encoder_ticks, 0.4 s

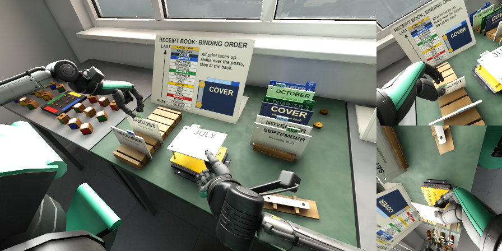R joints 68 11 -91 120 17 -72 -126, 369 209 861, 59 80 -8, 1 -11 -99, 0, tips 15 39 124, 24 53 125, 7 53 125, -10 43 56, -22 41 51. L joints 99 121 -93 116 103 -48 1, 373 497 894, 3 -25 -97, -99 -13 0, 15, tips 15 -32 124, 24 -61 125, 7 -62 126, -10 -40 66, -21 -39 60. Torso joints 191. Base. Head 38 36. Camera 151 54 1240, 52 50 -69, 60 -79 -12
2821,2173,1009,3408,2241,1229,610,0,15,39,124,24,53,125,7,53,125,-10,43,56,-22,41,51,3172,3428,990,3367,3216,1505,2063,15,15,-32,124,24,-61,125,7,-62,126,-10,-40,66,-21,-39,60,191,0,0,2048,2480,2454

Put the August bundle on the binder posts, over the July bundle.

2804,2195,997,3405,2210,1286,618,1,18,60,115,22,43,121,6,44,120,-10,44,55,-21,41,52,3179,3422,946,3364,3193,1541,2070,14,15,-32,124,24,-61,125,7,-62,126,-10,-39,66,-21,-39,60,191,0,0,2048,2480,2454
